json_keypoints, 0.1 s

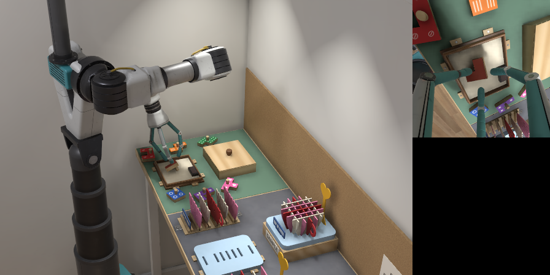R 361 14 62, 15 -31 -94, 43 -84 34, 43, tips 0 -29 200, 24 14 199, -24 14 199. Base. Camera -688 -1647 1375, 50 69 -53, 81 -59 0
{"arm": {"points": [342.6, 51.3, 174.2, 347.6, 41.0, 50.6, 374.6, -12.1, 72.4], "thumb": [0.0, -28.6, 199.9], "index": [24.3, 14.1, 199.0], "middle": [-24.2, 13.6, 199.0]}, "base": [0.0, 0.0, 0.000]}

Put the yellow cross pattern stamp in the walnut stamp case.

{"arm": {"points": [364.2, 9.0, 187.4, 350.1, 36.0, 67.1, 378.9, -20.6, 67.7], "thumb": [0.0, -28.5, 199.9], "index": [23.6, 13.3, 198.9], "middle": [-23.6, 13.2, 198.9]}, "base": [0.1, 0.0, 0.001]}
